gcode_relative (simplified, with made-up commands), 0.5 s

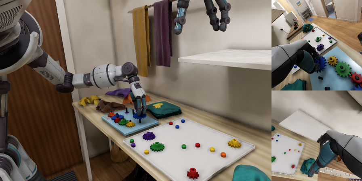R 566 -352 525, 0 0 -100, 100 0 0, 119, tips 21 -14 152, 30 130 154, 6 130 155. L 567 169 95, 0 -2 -100, -8 100 -2, 12, tips 22 -43 152, 34 -76 154, 9 -74 154. Camera 165 -845 518, 35 90 -26, 92 -38 -8

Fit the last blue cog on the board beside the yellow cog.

T1 G91 G1 X0.0 Y-0.1 Z0.0
T2 G91 G1 X-0.5 Y-0.1 Z-10.9 A-0.1 B0.4 C-1.5 S0.0
